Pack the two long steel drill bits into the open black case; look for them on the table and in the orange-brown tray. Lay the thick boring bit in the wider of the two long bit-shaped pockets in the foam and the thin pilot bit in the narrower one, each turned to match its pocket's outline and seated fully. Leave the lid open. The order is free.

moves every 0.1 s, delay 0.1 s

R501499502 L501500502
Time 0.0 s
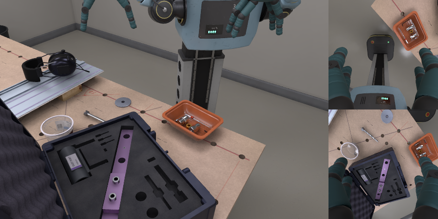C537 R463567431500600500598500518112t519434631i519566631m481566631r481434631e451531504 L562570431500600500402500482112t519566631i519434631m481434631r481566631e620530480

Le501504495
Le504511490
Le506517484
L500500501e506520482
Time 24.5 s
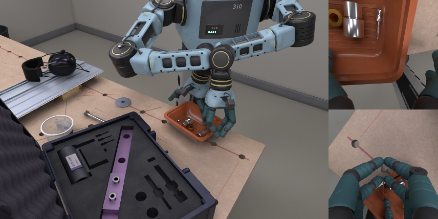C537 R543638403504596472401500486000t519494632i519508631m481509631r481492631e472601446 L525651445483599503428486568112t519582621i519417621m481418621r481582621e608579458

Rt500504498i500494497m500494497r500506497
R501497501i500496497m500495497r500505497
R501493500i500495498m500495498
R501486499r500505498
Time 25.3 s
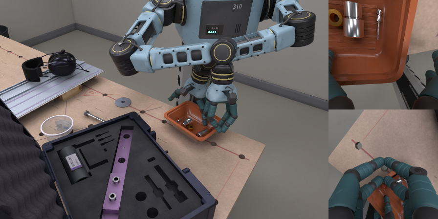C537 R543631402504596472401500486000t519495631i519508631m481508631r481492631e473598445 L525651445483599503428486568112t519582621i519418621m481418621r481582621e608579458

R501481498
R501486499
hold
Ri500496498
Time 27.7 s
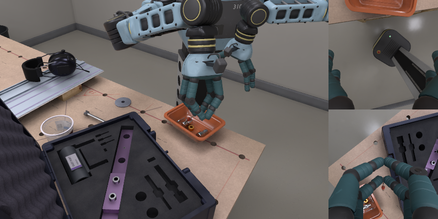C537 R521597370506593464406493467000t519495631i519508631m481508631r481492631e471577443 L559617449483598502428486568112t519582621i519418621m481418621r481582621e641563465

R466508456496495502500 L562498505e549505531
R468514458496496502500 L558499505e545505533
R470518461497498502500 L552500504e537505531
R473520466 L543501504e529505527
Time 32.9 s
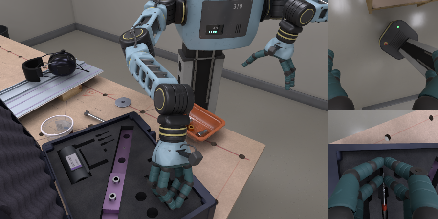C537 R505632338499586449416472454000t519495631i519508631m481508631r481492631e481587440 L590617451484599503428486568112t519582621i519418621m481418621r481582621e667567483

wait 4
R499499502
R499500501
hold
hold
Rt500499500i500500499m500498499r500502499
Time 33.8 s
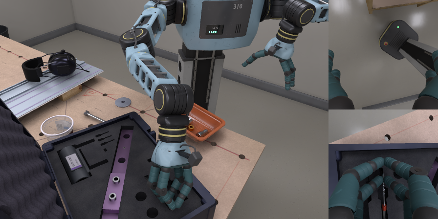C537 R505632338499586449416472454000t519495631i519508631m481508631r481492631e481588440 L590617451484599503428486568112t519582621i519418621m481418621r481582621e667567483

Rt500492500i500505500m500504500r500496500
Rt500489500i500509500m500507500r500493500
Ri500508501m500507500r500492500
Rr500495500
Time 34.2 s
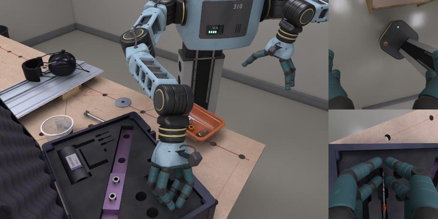C537 R505632338499586449416472454007t519488631i519512630m481511631r481489631e481588440 L590617451484599503428486568112t519582621i519418621m481418621r481582621e667567483

R500499502r500496500
Rr500497501
Ri500499500r500497501
Rt500501500r500497501
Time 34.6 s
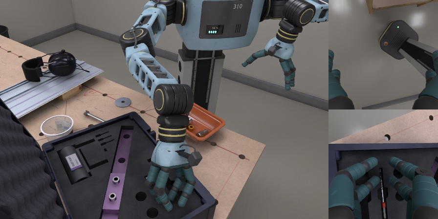C537 R505632338499586449416472454017t519484631i519516631m481515631r481486630e481587440 L590617451484599503428486568112t519582621i519418621m481418621r481582621e667567483

hold
hold
R499490504r500497501
R498481507r500496502
R494471513500504498500r500498501
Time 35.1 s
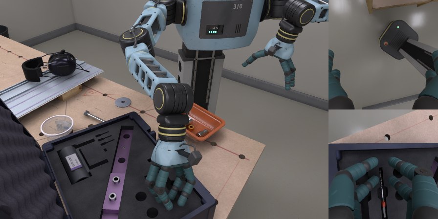C537 R505631339499586449416472454015t519484631i519515631m481516631r481484631e481587440 L590617451484599503428486568112t519582621i519418621m481418621r481582621e667567483

R491468519501508495500t500493500i500507500m500507500r500494500
R486468524503514492500t500491500i500509500m500509500r500494499
R483471527504517490500
R481476529505520489500i500504500m500504500
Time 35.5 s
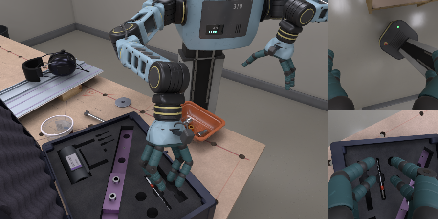C537 R502621345499587450410478463028t519478631i519521631m481522631r481478631e473585442 L590617451484599503428486568112t519582621i519418621m481418621r481582621e667567483

R480480531505521489500
R479483532505521489500r500499500
R478485532505521489500
R478488532505521489500
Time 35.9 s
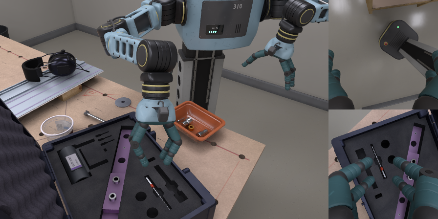C537 R494614356499589455401493487032t519476631i519524631m481524631r481476631e462583448 L590617451484599503428486568112t519582621i519418621m481418621r481582621e667567483

R478490533506521490500
R478492533506521490500
R477492534505522491500
R477493534505522491500
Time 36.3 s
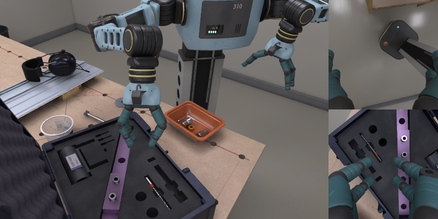C537 R487611365499592460400503508032t519476631i519524631m481524631r481476631e456583452 L590617451484599503428486568112t519582621i519418621m481418621r481582621e667567483

R477495534505522491500
R477496534506522491500
R477497533506522491500
R477498533506522492500
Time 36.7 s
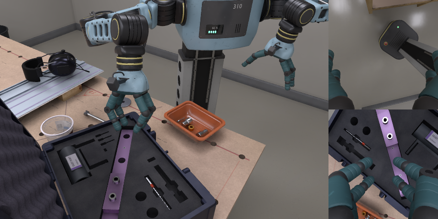C537 R480609377499594465407512534032t519476631i519524631m481524631r481476631e448582460 L590617451484599503428486568112t519582621i519418621m481418621r481582621e667567483

R477499533505522492500
R477500534505523493500
R478500534505523493500
R478501533505523493500
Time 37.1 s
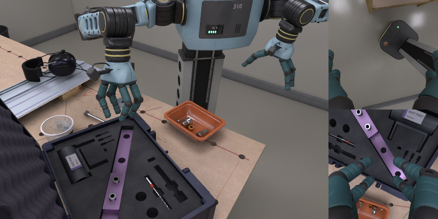C537 R472609388499595470420517557032t519476631i519524631m481524631r481476631e441582468 L590617451484599503428486568112t519582621i519418621m481418621r481582621e667567483

R478501533505522493500
R478502532506522494500
R478503532506523494500
R479504532506523495500
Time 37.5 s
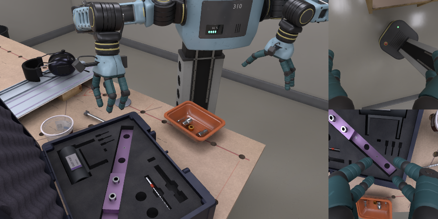C537 R464610398500597476439519577032t519476631i519524631m481524631r481476631e436580478 L590617451484599503428486568112t519582621i519418621m481418621r481582621e667567483

R479505531505523495500
R480505531505523496500
R480506531505523496500
R480507530505523496500
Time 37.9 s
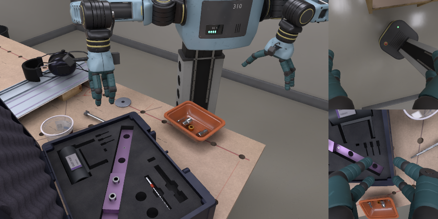C537 R456612410499598482466517593032t519476631i519524631m481524631r481476631e432577491 L590617451484599503428486568112t519582621i519418621m481418621r481582621e667567483

R480508529505522496500
R481509528505522496500
R481510528505523497500
R482511527505523497500
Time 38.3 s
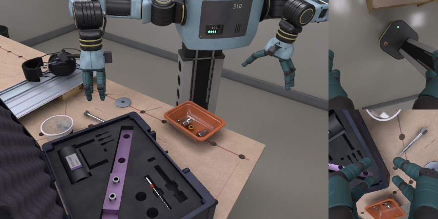C537 R450615418500599487489513599032t519476631i519524631m481524631r481476631e431574498 L590617451484599503428486568112t519582621i519418621m481418621r481582621e667567483

R483512527505523498500
R483514526505523498500
R484516525505523498500
R485518523505523499500e501496515
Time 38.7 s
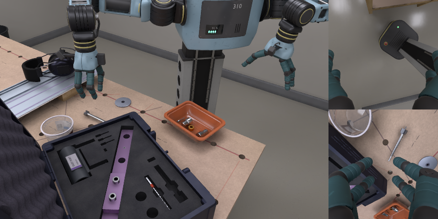C537 R444620427500600492517508598032t519476631i519524631m481524631r481476631e431571506 L590617451484599503428486568112t519582621i519418621m481418621r481582621e667567483

R486520522505523499500e501498514
R486524521505522500500
R488529519504520499500
R490535516503514500500
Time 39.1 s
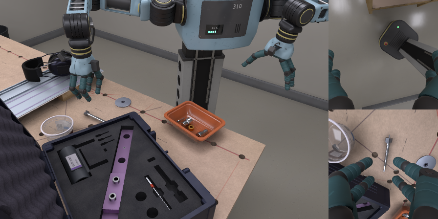C537 R439627434500600498542502591032t519476631i519524631m481524631r481476631e432570512 L590617451484599503428486568112t519582621i519418621m481418621r481582621e667567483

R493539512
R496537508
R498531505
R500519502
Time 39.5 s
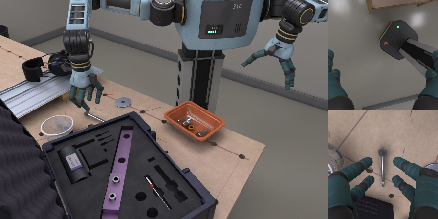C537 R437642438500600500551500586032t519476631i519524631m481524631r481476631e432569513 L590617451484599503428486568112t519582621i519418621m481418621r481582621e667567483

hold
hold
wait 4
R501498500
hold
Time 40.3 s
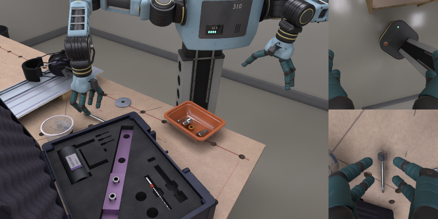C537 R437644438500600500550500586032t519476631i519524631m481524631r481476631e432569512 L590617451484599503428486568112t519582621i519418621m481418621r481582621e667567483

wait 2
Ri500499500m500499500r500501500
R501502501t500503500i500494499m500494499r500506499
R501504501t500499500i500499500m500499500r500500501
R501506501t500503500i500495499m500495499r500505499
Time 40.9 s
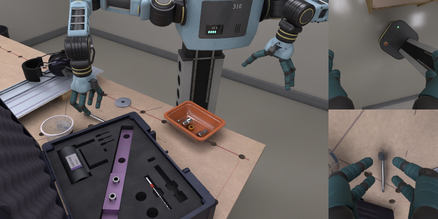C537 R437644438500600500550500586028t519477631i519521631m481521631r481478631e432569512 L590617451484599503428486568112t519582621i519418621m481418621r481582621e667567483

R501506501t500500501i500502500m500502500r500498500
R501506501t500501500
R501506501
R501507501
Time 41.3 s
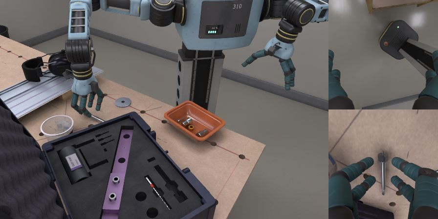C537 R437646438500600500550500586028t519477631i519522631m481522631r481478631e432569511 L590617451484599503428486568112t519582621i519418621m481418621r481582621e667567483

R501507501
R501507501
R501506501
R501505501
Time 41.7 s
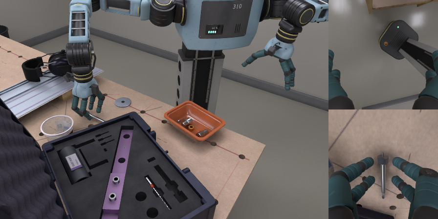C537 R437649438500600500550500586029t519477631i519523631m481523631r481477631e432570511 L590617451484599503428486568112t519582621i519418621m481418621r481582621e667567483

R500504501
R500503501
R500503501
R501503501
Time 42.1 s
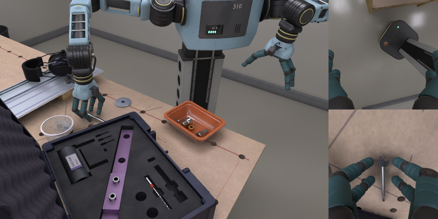C537 R437651438500600500550500586029t519477631i519523631m481523631r481477631e431570510 L590617451484599503428486568112t519582621i519418621m481418621r481582621e667567483

R501503501
R501503501
R501499501
Rm500501501
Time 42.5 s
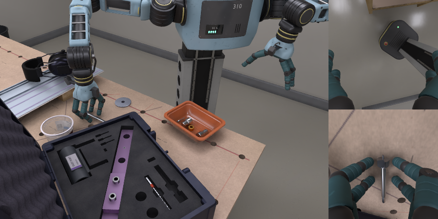C537 R437652438500600500550500586029t519477631i519522631m481522630r481477631e431570510 L590617451484599503428486568112t519582621i519418621m481418621r481582621e667567483

Ri500501501
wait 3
Ri500499500m500499500
Rt500504500i500495500m500495500r500504500
R500501501
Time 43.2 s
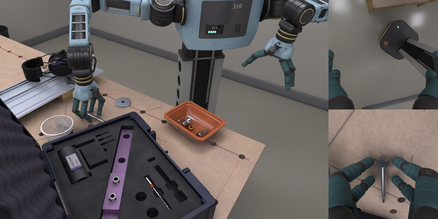C537 R437651438500600500550500586029t519477631i519522631m481523631r481477631e431570510 L590617451484599503428486568112t519582621i519418621m481418621r481582621e667567483

R500501501t500504500i500495500m500495500
Rt500504500i500495500m500495500r500504500
Rt500504501i500494500m500495500r500504501
Rt500504501m500495500
